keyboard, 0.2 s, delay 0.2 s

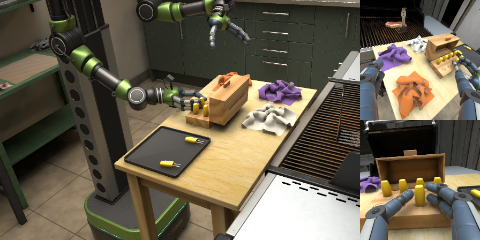R -1 628 1181, 84 0 -55, -55 -3 -84, 22, tips 0 -20 145, 12 19 146, -12 19 146. L 136 510 1413, 26 50 -83, -93 -12 -36, 126, tips 0 75 145, 12 -74 147, -12 -74 147. Base. Camera 687, -6 51 86, 99 11 0

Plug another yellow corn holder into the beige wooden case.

R> a7 r1 w5
